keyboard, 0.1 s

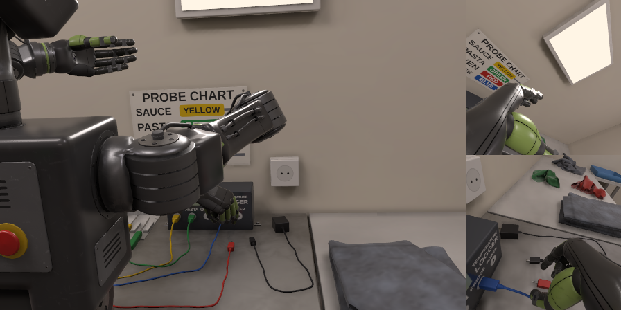R -46 448 1077, 11 92 38, 96 0 -28, 22, tips 15 21 124, 15 73 126, 7 44 73, -10 40 63, -22 39 57. L -228 -11 926, 99 -9 -6, -7 -9 -99, 96, tips 15 12 123, 21 -106 124, 4 -106 125, -13 -107 122, -28 -104 102. Base. Camera 1325, -1 25 97, 100 5 0

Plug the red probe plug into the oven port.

R> d1 f6 s9 k1 e1 x1 middle 0 0 1 little 0 0 1
